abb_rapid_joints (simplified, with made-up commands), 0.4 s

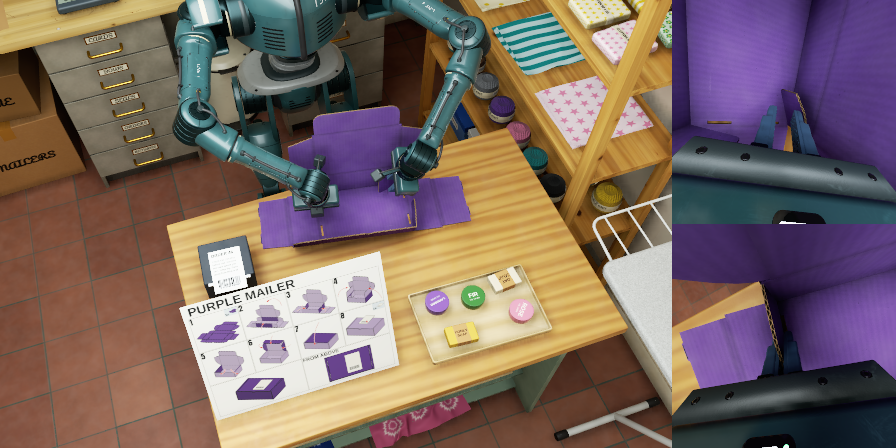R joints 89 16 -116 76 116 -73 -118, 439 -60 897, -34 8 -94, 19 98 1, 3. L joints 96 28 -118 78 125 -77 -60, 456 137 945, -38 -16 -91, -92 19 35, 21. Torso joints 455. Base. Camera 1464 -265 2442, -52 13 -84, 29 96 -3
T_ROB_R: MoveAbsJ [89.3,16.3,-115.5,76.4,115.9,-72.6,-117.6], v10, fine, tool0;
T_ROB_R: g_MoveTo 2.6;
T_ROB_L: MoveAbsJ [95.8,27.6,-117.9,77.6,124.5,-77.3,-60.0], v10, fine, tool0;
T_ROB_L: g_MoveTo 21.4;
Set_torso [454.6];
Set_base [0.0,0.0,0.0];

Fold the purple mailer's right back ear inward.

T_ROB_R: MoveAbsJ [88.6,16.0,-116.2,76.2,115.0,-71.7,-117.4], v20, fine, tool0;
T_ROB_R: g_MoveTo 0.0;
T_ROB_L: MoveAbsJ [96.1,23.7,-113.3,64.4,127.5,-90.8,-83.4], v150, fine, tool0;
T_ROB_L: g_MoveTo 40.0;
Set_torso [453.2];
Set_base [0.0,-0.1,0.0];
